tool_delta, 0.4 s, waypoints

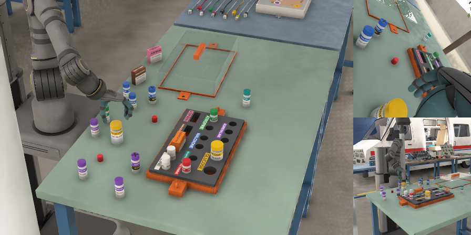R -193 1027 1457, 0 100 0, 94 0 33, 53, tips 13 7 105, 18 72 106, 3 72 105. Camera 1120, 0 58 82, 100 1 0

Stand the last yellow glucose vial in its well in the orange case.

R500500527500500500486t500507500i500492500m500491500
